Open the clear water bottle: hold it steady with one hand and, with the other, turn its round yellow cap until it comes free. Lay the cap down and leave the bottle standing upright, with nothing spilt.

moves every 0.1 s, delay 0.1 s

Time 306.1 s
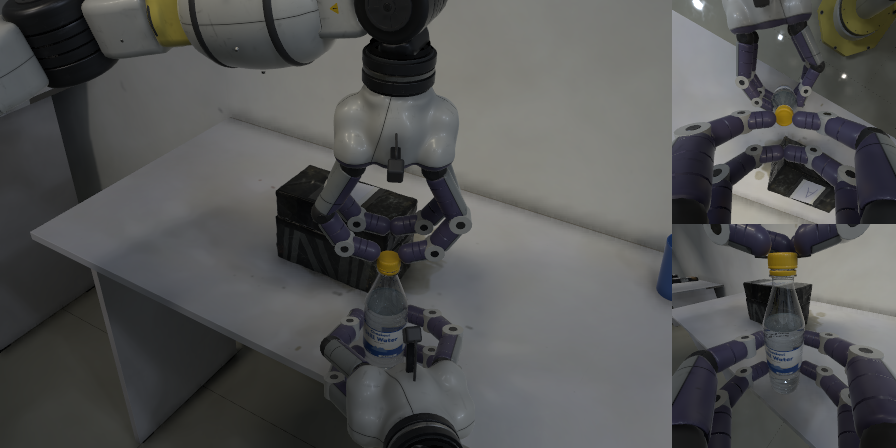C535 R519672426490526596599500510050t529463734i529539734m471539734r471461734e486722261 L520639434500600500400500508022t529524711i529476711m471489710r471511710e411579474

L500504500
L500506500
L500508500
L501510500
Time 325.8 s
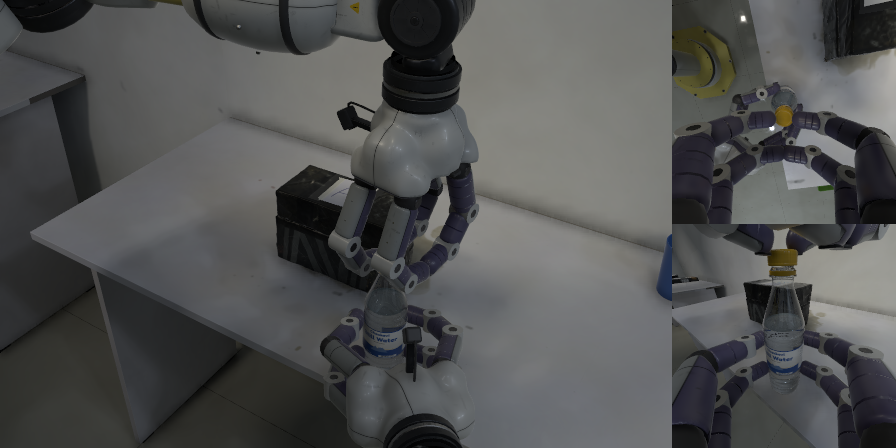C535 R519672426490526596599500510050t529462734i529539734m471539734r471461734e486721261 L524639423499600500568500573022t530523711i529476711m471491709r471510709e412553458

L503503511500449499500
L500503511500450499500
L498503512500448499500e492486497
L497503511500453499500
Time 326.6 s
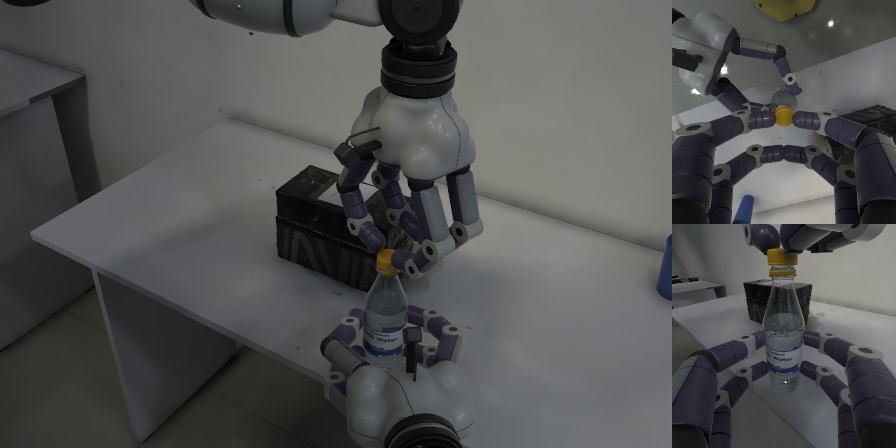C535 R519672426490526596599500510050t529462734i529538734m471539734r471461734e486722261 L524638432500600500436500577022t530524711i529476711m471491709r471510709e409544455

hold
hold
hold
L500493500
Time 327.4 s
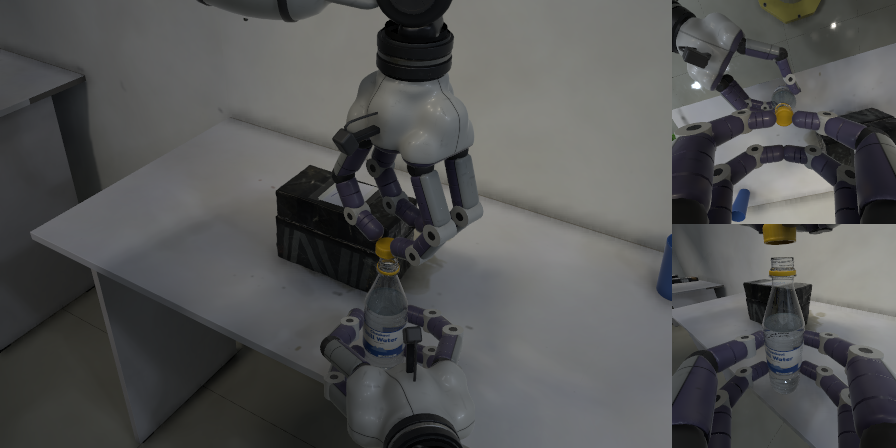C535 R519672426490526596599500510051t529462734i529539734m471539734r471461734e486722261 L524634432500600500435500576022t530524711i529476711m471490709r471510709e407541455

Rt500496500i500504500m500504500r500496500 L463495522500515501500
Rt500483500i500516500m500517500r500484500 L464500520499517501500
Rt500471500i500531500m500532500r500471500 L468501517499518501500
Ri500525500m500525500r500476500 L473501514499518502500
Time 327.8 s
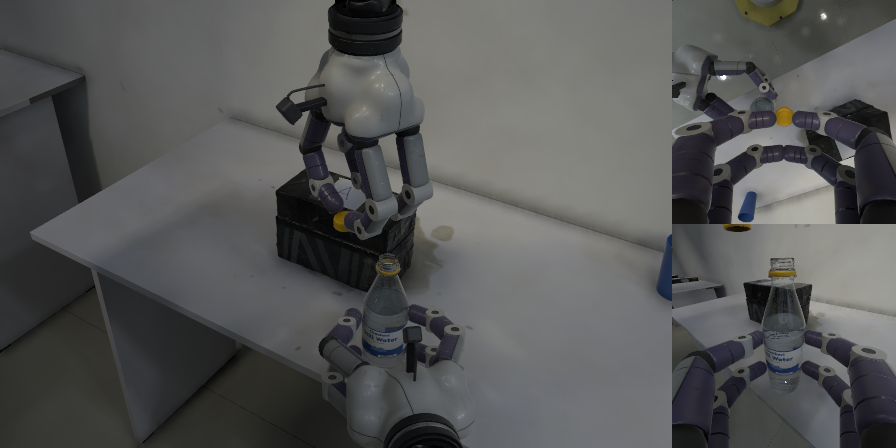C535 R519672426490526596599500510066t529454735i529546734m471546734r471453734e486722261 L509629441501600501451500587022t530524711i529476711m471491709r471510709e393538466

Ri500514500m500513500 L475503512500518502500
Rt500497500 L477506511500518502500e483503515
R500500499r500499500 L478510510500518502500
R501498492e498501496 L481514508500518502500
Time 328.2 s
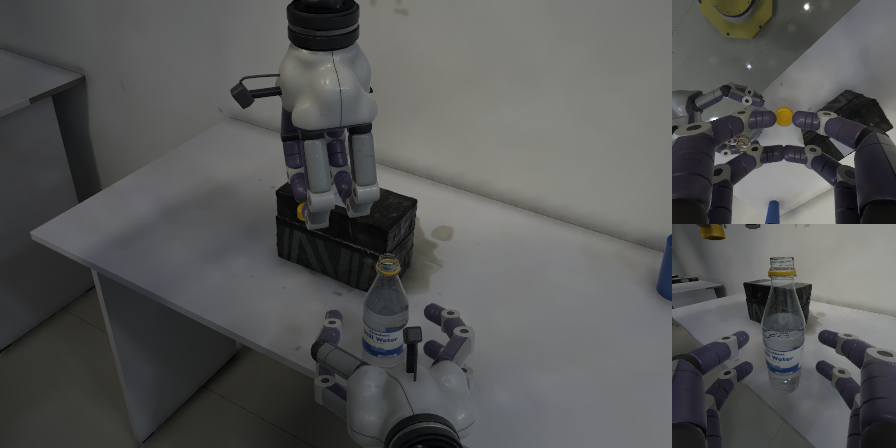C535 R519672426490526596599500510114t529430735i529570735m471570734r471430734e486722261 L499630445501600500473500596022t530524711i529476711m471491709r471510709e382539475

R502496484e500502490 L484519505500518502500
R503491473e503501482 L487523503500518501500
R504488466e505500477 L491526500499517501500
R504486464e507498475 L494527499499517501500
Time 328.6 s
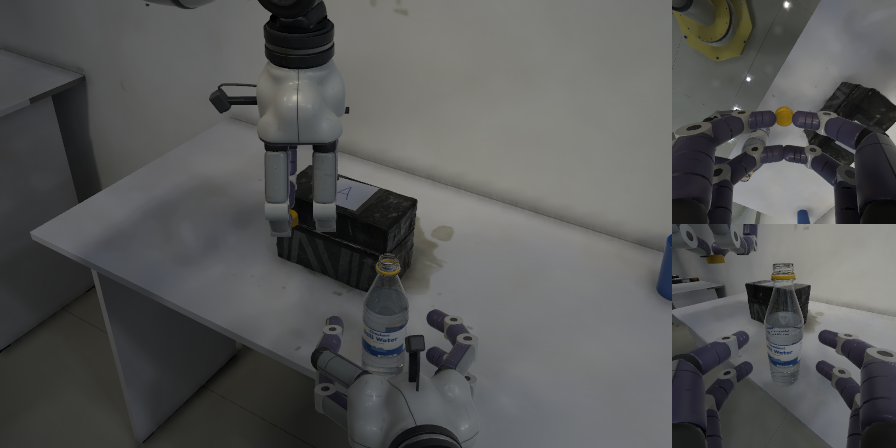C535 R520670419490526596600500510115t529430735i529570735m471571734r471430734e486722256 L490638449501600500505500600022t530524711i529476711m471491709r471510709e377543481

R504485464e508497475 L497529497500518501500
R504483464e509496476 L498531496500518501500
R504484467e509495479 L498532495500517500500
R503486473 L498537496500517500500
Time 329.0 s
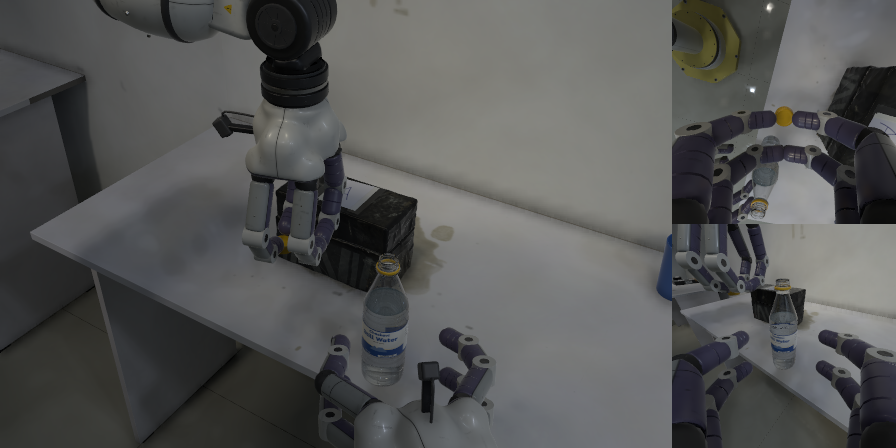C535 R521664404491526596600500509115t529430735i529570735m471571734r471430734e488722246 L489651447500600500532500595022t530524711i529476711m471491709r471510709e378550485

R502489481 L498541496500517500500
R502494490 L498548497500515500500
R501498498 L498551498500511499500
L498546498499506499500e505520506
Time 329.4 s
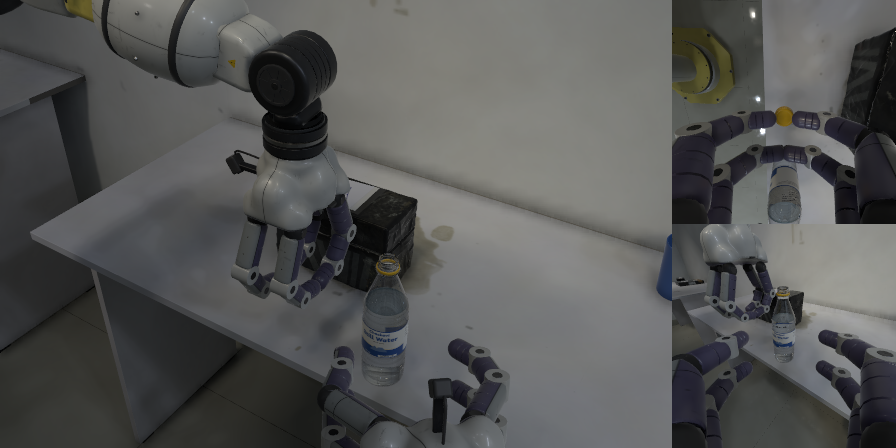C535 R522659395491526596600500510115t529430735i529570735m471571734r471430734e491720240 L488669446499600500555500584022t530524711i529476711m471491709r471510709e381560489

L499539499
L501527500500500499500
L500520500
L500510500
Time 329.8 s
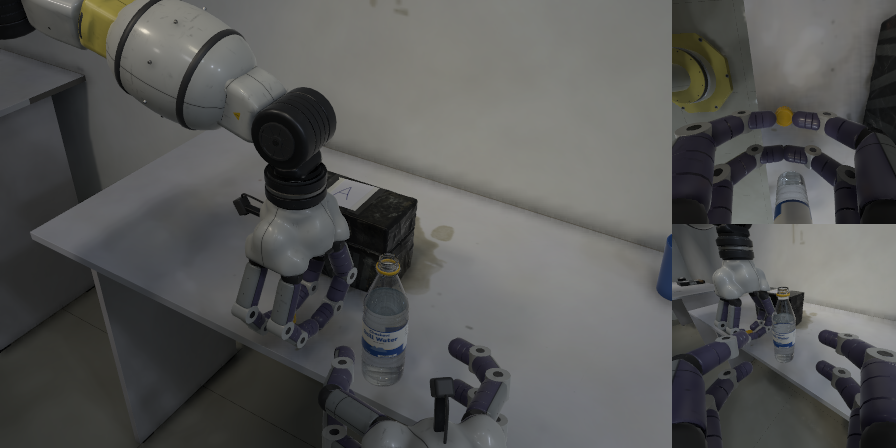C535 R522659395490526596599500510115t529430735i529570735m471571734r471430734e491720240 L488686445499600499560501580022t530524711i529476711m471491709r471510709e384568490

hold
hold
hold
L500501500
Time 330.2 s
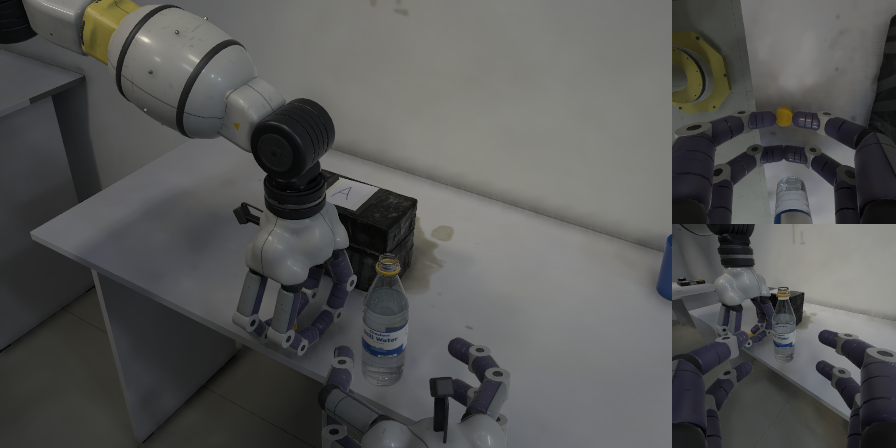C535 R522659395490526596599500510115t529430735i529570735m471571734r471430734e491720240 L488688445500600500559500580022t530524711i529476711m471491709r471510709e385569491

L500503500t500485491
L500505500
L500506500
L500506500
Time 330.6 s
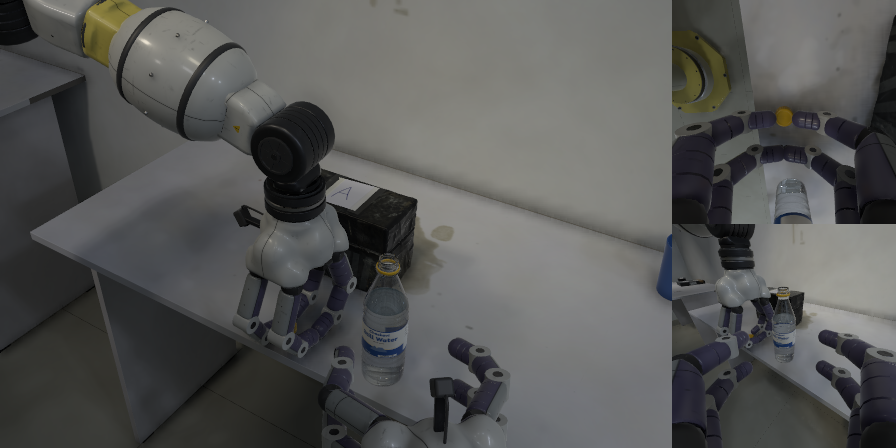C535 R522659395490526596599500510115t529430735i529570735m471571734r471430734e491720240 L488690445500600500559501580022t530524711i529476711m471491709r471510709e385569491

L500500500
hold
hold
hold
hold
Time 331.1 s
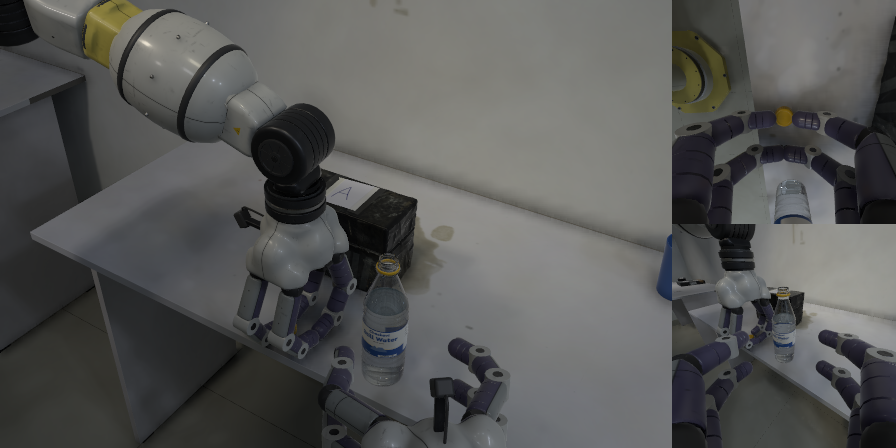C535 R522659395490526596599500510115t529430735i529570735m471571734r471430734e491720240 L488690445500600500559500580022t530524711i529476711m471491709r471510709e385570491

hold
Lt500486492i500522488m500517490
Lt500493496i500511495m500508496r500491496
Lt500501500i500500501m500501500r500499500
Lt500503500i500498500m500498500r500502500
Lt500505500i500495500m500496499r500504499
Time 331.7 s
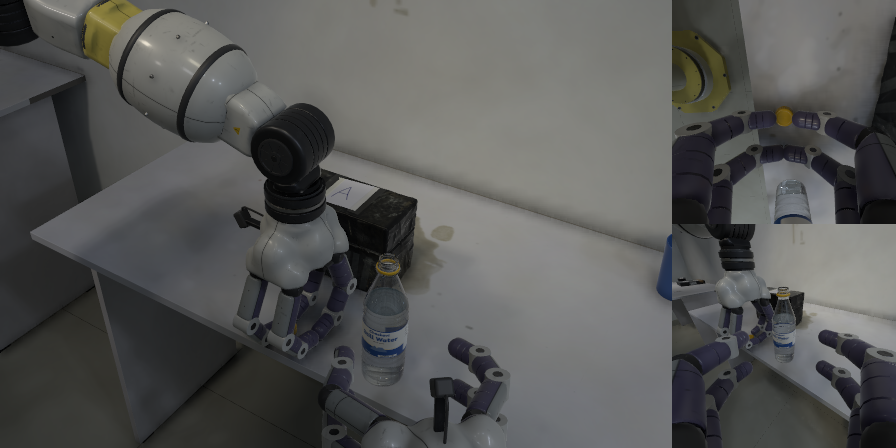C535 R522659395490526596599500510115t529430735i529570735m471571734r471430734e491720240 L488690445500600500559501580022t530524711i529476712m471489710r471511710e385570491

Lt500511500i500487499m500483500r500517500
Lt500506500i500492500m500482501r500518501
Lt500502499i500498499
hold
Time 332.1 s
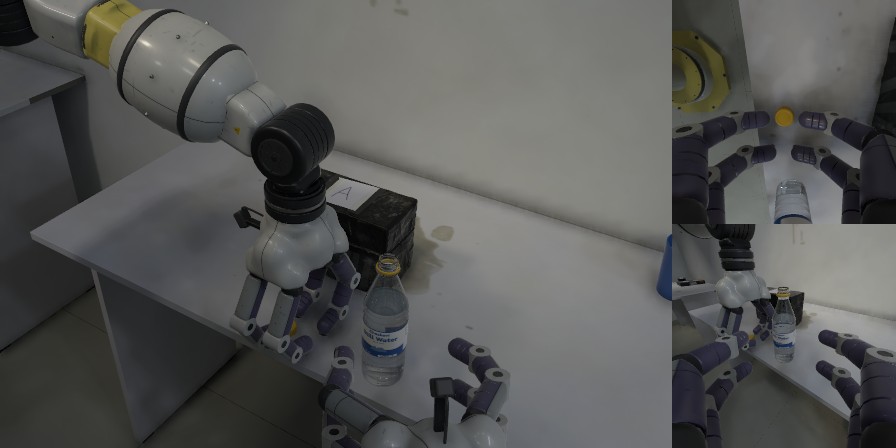C535 R522659395490526596599500510115t529430735i529570735m471571734r471430734e491720240 L488690445500600500559501580041t530533711i529467711m471476710r471524710e385570491

Lt500498499m500498500
Lt500499500m500499500
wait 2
L499495500
L499488500
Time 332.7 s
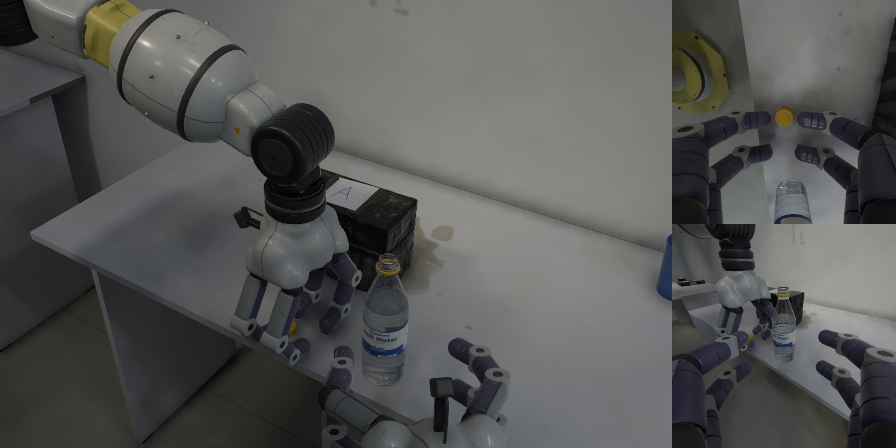C535 R522659395490526596599500510115t529430735i529570735m471571734r471430734e491720240 L488690445500600500559501580037t530531710i529469711m471470710r471530710e385570491

L499478499501500499500
L498470499501500498500t500501500i500499500m500498500r500502500
L495462498502500493500t500507506i500487515m500486515r500514515
L491459497504500488500t500512518i500489519m500488519r500512519
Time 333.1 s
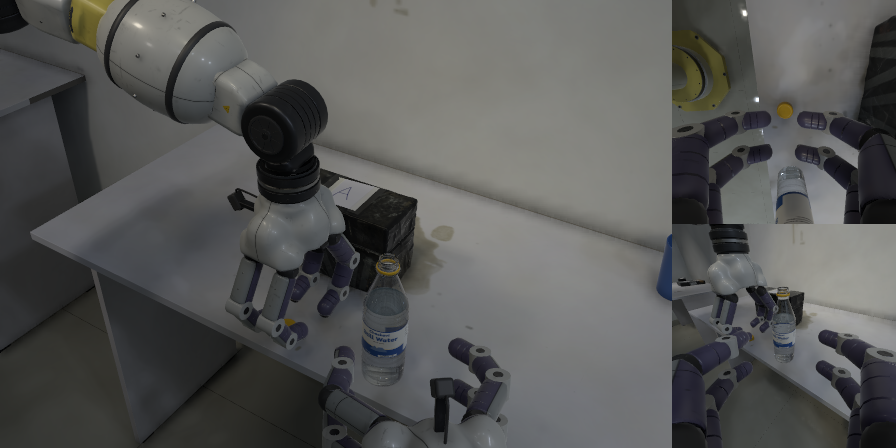C535 R522659395490526596599500510115t529430735i529570735m471571734r471430734e491720240 L487681445502600501559498580037t530531710i529469711m471469710r471531710e382565491

L488460497505500485500t500513520m500492515e458471507
L488464496506500484500i500494509m500494509r500506509
L487469496505500484500t500506506
L485471495505501484500t500502502
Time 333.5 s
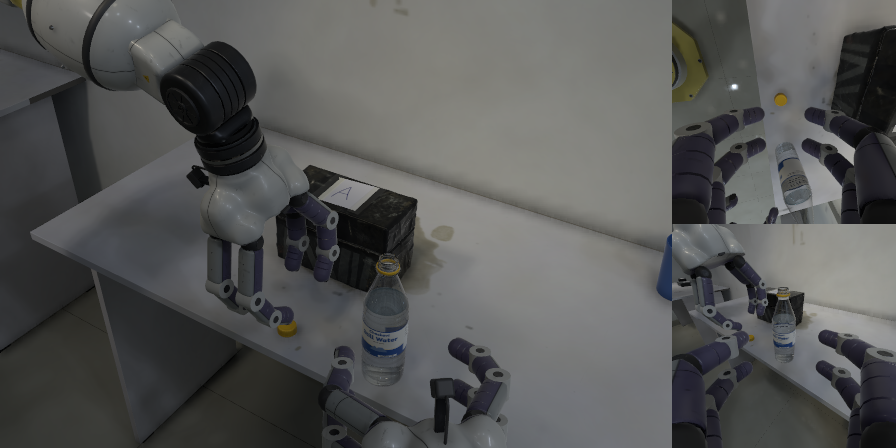C535 R522659395490526596599500510115t529430735i529570735m471571734r471430734e491720240 L484664444523597509557479580064t530546732i529456730m471456730r471545730e365553494

L485473495505501485500t500499499
L485476494504500487500t500500499
L488481495502500491500e475493502
L490485497501500494500
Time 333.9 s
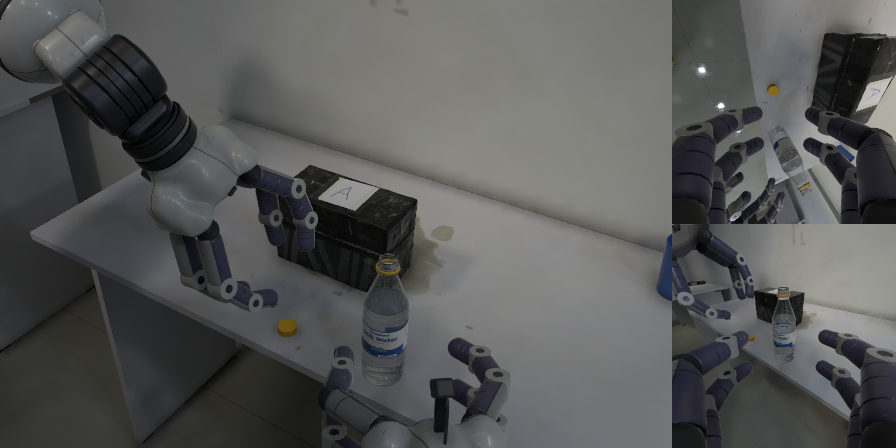C535 R522659395490526596599500510115t529430735i529570735m471571734r471430734e491720240 L478651442547587517549459577070t530547732i529452733m471452733r471548733e348549496

L493491498501500497500
L497496499
hold
hold
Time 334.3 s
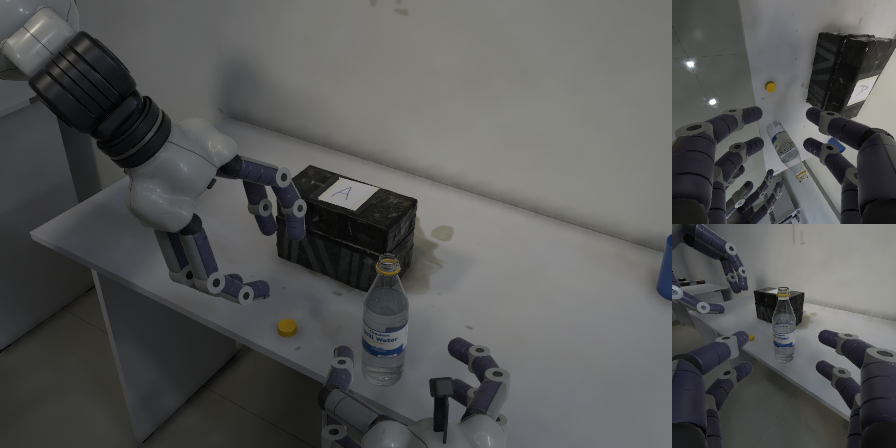C535 R522659395490526596599500510115t529430735i529570735m471571734r471430734e491720240 L476647441551584518547455576070t530548732i529452733m471452733r471548733e343547497

hold
hold
hold
hold
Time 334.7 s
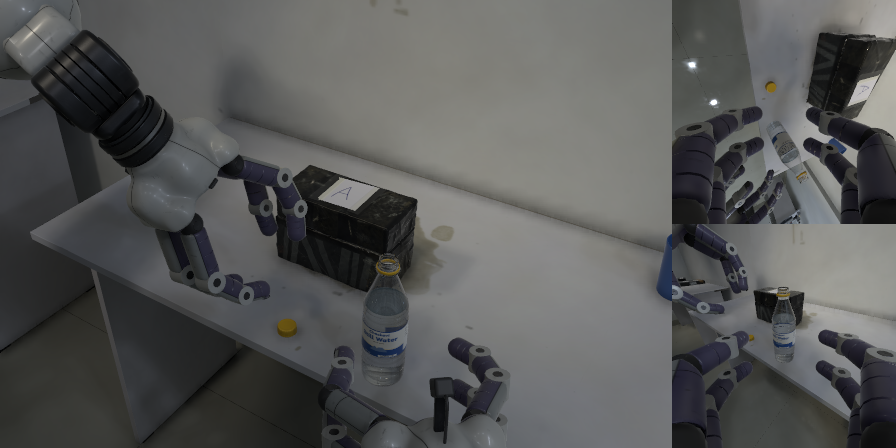C535 R522659395490526596599500510115t529430735i529570735m471571734r471430734e491720240 L476647441551584518547456576070t530548732i529452733m471452733r471548733e343547497

hold
hold
hold
hold
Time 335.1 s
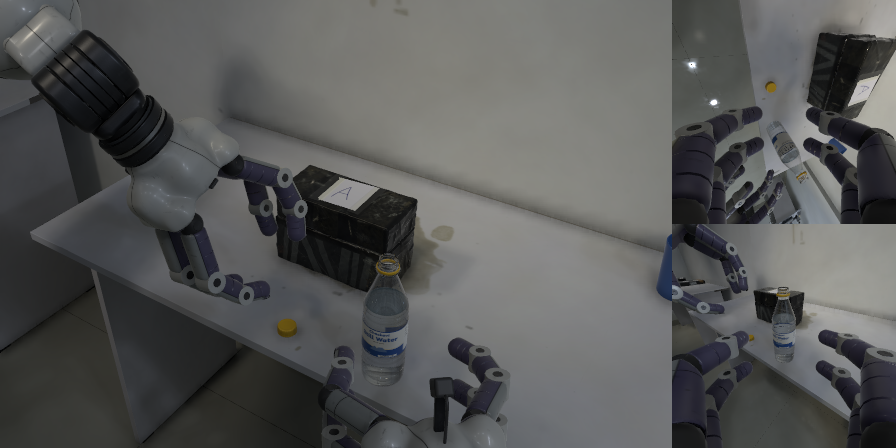C535 R522659395490526596599500510115t529430735i529570735m471571734r471430734e491720240 L476647441551584518547456576070t530548732i529452733m471452733r471548733e343547497

done
